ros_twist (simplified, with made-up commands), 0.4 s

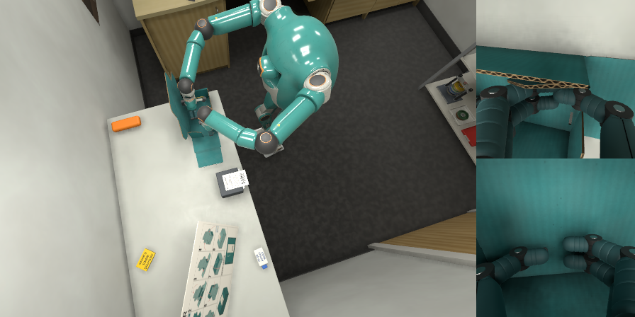R 555 -48 -2, 5 7 -100, 14 99 7, 14, tips 0 -16 125, 12 15 127, -12 16 128. L 505 80 36, -3 -21 -98, 16 96 -21, 0, tips 0 6 129, 12 -3 130, -12 -3 130. Base. Camera 552 620 1145, -10 -27 -96, -92 39 -1

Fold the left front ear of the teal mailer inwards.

right_twist: {linear: {x: 0.000, y: 0.000, z: 0.000}, angular: {x: 0.00, y: 0.00, z: 0.00}}
right_gripper: {position: 0.022}
right_thumb: {thumb_x: 0.000, thumb_y: 0.000, thumb_z: 0.000}
right_index: {index_x: 0.000, index_y: 0.000, index_z: 0.000}
right_middle: {middle_x: 0.000, middle_y: 0.000, middle_z: 0.000}
left_twist: {linear: {x: 0.037, y: 0.033, z: 0.000}, angular: {x: 0.00, y: -0.05, z: 0.00}}
left_gripper: {position: 0.000}
left_thumb: {thumb_x: 0.000, thumb_y: 0.000, thumb_z: 0.000}
left_index: {index_x: 0.000, index_y: 0.000, index_z: 0.000}
left_middle: {middle_x: 0.000, middle_y: 0.000, middle_z: 0.000}
cmd_vel: {linear: {x: 0.000, y: 0.000}, angular: {z: 0.000}}
